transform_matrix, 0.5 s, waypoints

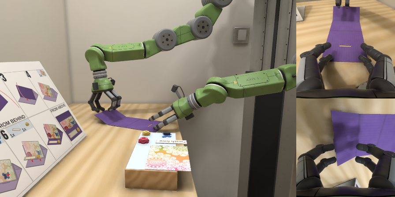R 594 -277 41, -10 13 -99, -64 75 16, 47, tips 18 -32 132, 18 32 130, -18 32 130, -18 -32 130. L 424 -99 29, 55 -65 -52, -77 -64 0, 74, tips 18 45 147, 18 -45 147, -18 -45 147, -18 45 147. Base. Camera 807 667 274, -39 -90 -18, -92 40 -1
right matrix: -0.764 -0.636 -0.104 0.594 -0.645 0.754 0.126 -0.277 -0.002 0.164 -0.987 0.041; gripper: 0.047; thumb: 0.018 -0.032 0.132; index: 0.018 0.032 0.130; middle: -0.018 0.032 0.130; ring: -0.018 -0.032 0.130
left matrix: 0.334 -0.766 0.550 0.424 -0.399 -0.643 -0.654 -0.099 0.854 -0.001 -0.520 0.029; gripper: 0.074; thumb: 0.018 0.045 0.147; index: 0.018 -0.045 0.147; middle: -0.018 -0.045 0.147; ring: -0.018 0.045 0.147
base: 0.000 0.000 0.000

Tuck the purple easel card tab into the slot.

right matrix: -0.769 -0.629 -0.111 0.590 -0.639 0.758 0.135 -0.271 -0.001 0.175 -0.985 0.046; gripper: 0.033; thumb: 0.018 -0.025 0.131
left matrix: 0.339 -0.766 0.546 0.424 -0.407 -0.643 -0.649 -0.098 0.848 -0.002 -0.530 0.018; middle: -0.018 -0.052 0.147; ring: -0.018 0.042 0.148
